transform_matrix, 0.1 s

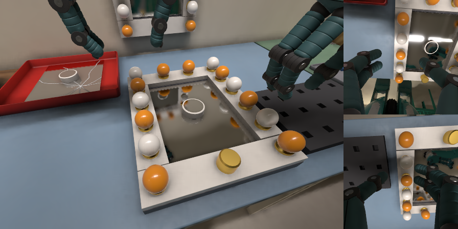R 337 -225 121, 1 3 -100, -11 99 3, 45, tips 0 -31 145, 12 31 146, -12 30 146. L 406 14 172, 0 0 -100, 12 -99 0, 64, tips 0 41 145, 12 -40 146, -12 -40 146. Base. Head -9 46. Camera 187 -13 241, 69 -11 -72, -16 -99 0
right matrix: -0.994 -0.112 0.005 0.337 -0.112 0.993 0.027 -0.225 -0.008 0.026 -1.000 0.121; gripper: 0.045; thumb: 0.000 -0.031 0.145; index: 0.012 0.031 0.146; middle: -0.012 0.030 0.146
left matrix: 0.993 0.115 0.003 0.406 0.115 -0.993 0.001 0.014 0.003 0.000 -1.000 0.172; gripper: 0.064; thumb: 0.000 0.041 0.145; index: 0.012 -0.040 0.146; middle: -0.012 -0.040 0.146
base: 0.000 0.000 0.000
head: -0.160 0.799

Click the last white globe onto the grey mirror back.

right matrix: -0.994 -0.112 0.001 0.336 -0.112 0.993 0.027 -0.251 -0.004 0.027 -1.000 0.152; gripper: 0.046; thumb: 0.000 -0.032 0.146; index: 0.012 0.032 0.146
left matrix: 0.993 0.116 0.004 0.406 0.116 -0.993 -0.001 0.014 0.004 0.001 -1.000 0.171; index: 0.012 -0.041 0.146; middle: -0.012 -0.041 0.146
